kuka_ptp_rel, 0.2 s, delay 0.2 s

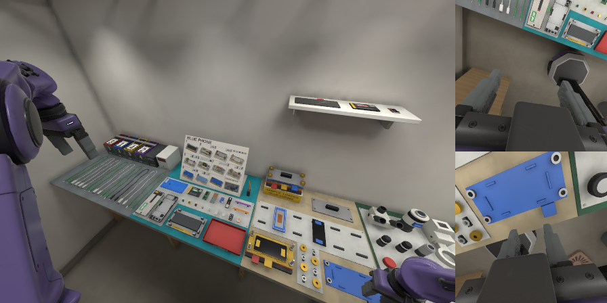R joints 151 51 -20 121 -67 -33 52, 342 -427 93, 1 1 -100, -31 -95 -1, 40. L joints 154 6 -53 78 48 -98 -24, 415 568 469, 0 0 -100, 0 -100 0, 94. Torso joints 789. Base. Camera 134 18 765, 78 17 -60, 21 -98 0

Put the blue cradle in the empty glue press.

R: PTP_REL {A1 -0.34, A2 0.74, A3 -0.60, A4 -0.58, A5 -0.92, A6 0.93, A7 -1.93}
L: PTP_REL {A1 0.21, A2 -0.14, A3 -0.09, A4 0.29, A5 -0.05, A6 0.09, A7 -0.14}
